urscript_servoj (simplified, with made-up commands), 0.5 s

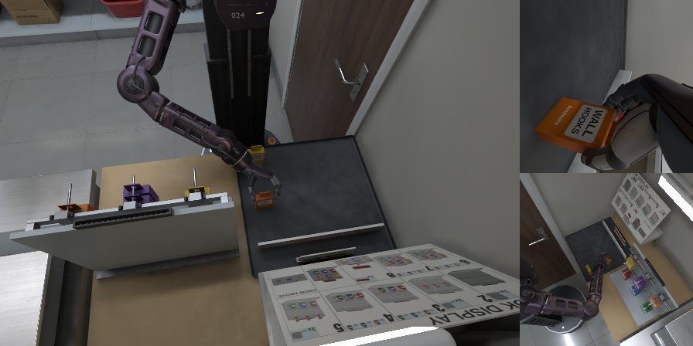R joints 52 36 -86 90 24 -20 -20, 557 -36 952, 73 -2 -68, 3 100 0, 48, tips 13 10 105, 17 71 105, 3 71 105, -11 65 102, -23 67 92. Torso joints 828. Base. Camera 887 -150 1768, -44 13 -89, 21 98 4
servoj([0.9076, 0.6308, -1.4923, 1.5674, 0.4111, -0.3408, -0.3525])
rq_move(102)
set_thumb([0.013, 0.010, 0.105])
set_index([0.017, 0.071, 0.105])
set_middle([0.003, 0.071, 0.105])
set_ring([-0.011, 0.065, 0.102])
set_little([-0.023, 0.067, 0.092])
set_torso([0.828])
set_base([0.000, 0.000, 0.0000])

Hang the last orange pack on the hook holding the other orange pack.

servoj([1.0447, 0.7010, -1.5131, 1.7436, 0.5223, -0.4662, -0.3457])
rq_move(150)
set_thumb([0.014, 0.031, 0.102])
set_index([0.017, 0.057, 0.104])
set_middle([0.004, 0.062, 0.104])
set_ring([-0.011, 0.064, 0.102])
set_little([-0.023, 0.066, 0.092])
set_base([0.000, 0.000, 0.0001])
